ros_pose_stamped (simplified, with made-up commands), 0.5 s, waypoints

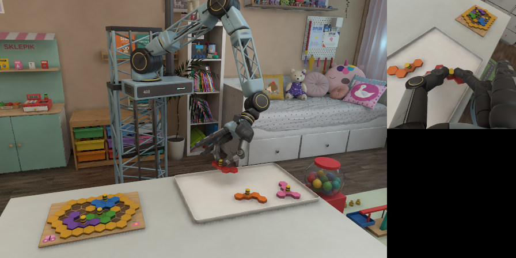R 733 4 103, 17 -74 -65, -94 -32 12, 9, tips 0 -17 176, 30 108 170, 0 15 178, -30 98 175. Camera 1459 -605 541, -79 52 -32, 54 84 2
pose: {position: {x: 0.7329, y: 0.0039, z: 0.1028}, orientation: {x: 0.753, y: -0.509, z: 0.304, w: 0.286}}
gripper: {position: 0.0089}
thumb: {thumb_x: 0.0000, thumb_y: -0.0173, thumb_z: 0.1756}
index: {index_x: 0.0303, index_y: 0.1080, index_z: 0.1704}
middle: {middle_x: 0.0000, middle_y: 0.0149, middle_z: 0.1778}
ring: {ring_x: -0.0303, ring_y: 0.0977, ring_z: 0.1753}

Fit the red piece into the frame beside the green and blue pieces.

pose: {position: {x: 0.7308, y: -0.0565, z: 0.1106}, orientation: {x: 0.830, y: -0.370, z: 0.350, w: 0.227}}
gripper: {position: 0.0000}
thumb: {thumb_x: 0.0000, thumb_y: -0.0053, thumb_z: 0.1706}
index: {index_x: 0.0303, index_y: 0.1081, index_z: 0.1703}
middle: {middle_x: 0.0000, middle_y: -0.0037, middle_z: 0.1698}
ring: {ring_x: -0.0303, ring_y: 0.0958, ring_z: 0.1761}
